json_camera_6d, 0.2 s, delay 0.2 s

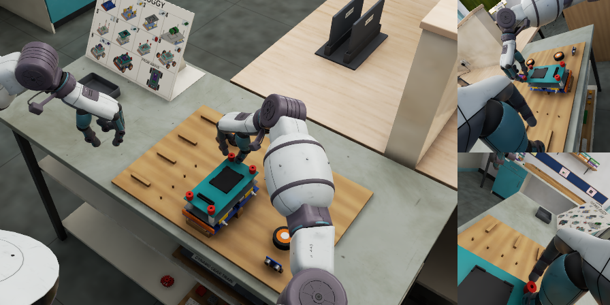R 7 1 1399, -8 64 76, -76 -54 37, 12, tips 22 33 153, 25 75 156, 9 56 87. L -309 -31 1293, -2 69 73, -99 7 -9, 14, tips 21 -34 153, 23 -82 155, 9 -55 93. Base. Camera 1905, 0 -69 -72
{"right": {"position": [0.007, 0.001, 1.399], "rotation": [-0.649, 0.544, -0.531, -0.756, -0.539, 0.372], "gripper": 0.012, "thumb": [0.022, 0.033, 0.153], "index": [0.025, 0.075, 0.156], "middle": [0.009, 0.056, 0.087]}, "left": {"position": [-0.309, -0.031, 1.293], "rotation": [0.108, 0.725, -0.680, -0.994, 0.067, -0.085], "gripper": 0.014, "thumb": [0.021, -0.034, 0.153], "index": [0.023, -0.082, 0.155], "middle": [0.009, -0.055, 0.093]}, "base": [0.000, 0.000, 0.000]}

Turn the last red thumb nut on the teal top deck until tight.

{"right": {"position": [0.007, 0.001, 1.399], "rotation": [-0.650, 0.544, -0.531, -0.755, -0.540, 0.372], "gripper": 0.000, "thumb": [0.007, 0.044, 0.154], "index": [0.039, 0.065, 0.155], "middle": [0.009, 0.056, 0.086]}, "left": {"position": [-0.309, -0.031, 1.293], "rotation": [0.107, 0.725, -0.680, -0.994, 0.067, -0.085], "gripper": 0.014, "thumb": [0.021, -0.034, 0.153], "index": [0.023, -0.083, 0.155], "middle": [0.009, -0.055, 0.093]}, "base": [0.000, 0.000, 0.000]}
